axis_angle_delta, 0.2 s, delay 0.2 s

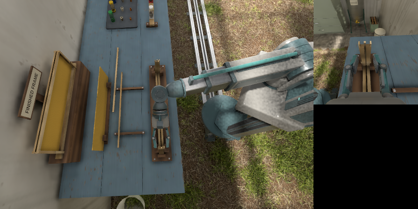R 423 560 105, -42 77 -49, 88 48 1, 41. Base. Camera 408 602 792, 16 -28 -95, -90 -45 -2

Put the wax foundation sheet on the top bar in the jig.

position: 6.8 -3.3 4.0; rotation: -0.86 -0.51 0.00 2.7; gripper: 2.8
base: 0.0 0.0 0.0
